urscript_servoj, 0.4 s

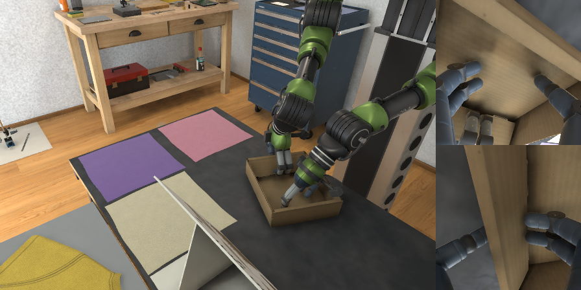R joints -37 18 52 -19 -99 -32, 428 7 14, 3 8 -100, 32 94 8, 33, tips 0 -25 128, 12 25 130, -12 26 130. L joints -7 -6 81 2 -34 -160, 469 135 22, 1 -25 -97, 99 15 -3, 64, tips 0 41 145, 12 -41 147, -12 -40 146. Torso joints 820. Base. Camera 962 540 617, -43 -70 -58, -86 51 1
servoj([-0.6485, 0.3080, 0.9085, -0.3341, -1.7339, -0.5616]) # right
rq_move(188) # right
set_thumb([0.000, -0.025, 0.128]) # right
set_index([0.012, 0.025, 0.130]) # right
set_middle([-0.012, 0.026, 0.130]) # right
servoj([-0.1267, -0.1047, 1.4108, 0.0286, -0.5965, -2.7884]) # left
rq_move(125) # left
set_thumb([0.000, 0.041, 0.145]) # left
set_index([0.012, -0.041, 0.147]) # left
set_middle([-0.012, -0.040, 0.146]) # left
set_torso([0.820])
set_base([0.000, 0.000, 0.0000])

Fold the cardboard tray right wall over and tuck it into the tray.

servoj([-0.6480, 0.3102, 0.8978, -0.3421, -1.7357, -0.5597]) # right
rq_move(197) # right
set_thumb([0.000, -0.023, 0.128]) # right
set_index([0.012, 0.023, 0.130]) # right
set_middle([-0.012, 0.022, 0.130]) # right
servoj([-0.1296, -0.1155, 1.3774, 0.0269, -0.5267, -2.7863]) # left
rq_move(120) # left
set_thumb([0.000, 0.042, 0.145]) # left
set_index([0.012, -0.044, 0.150]) # left
set_torso([0.819])
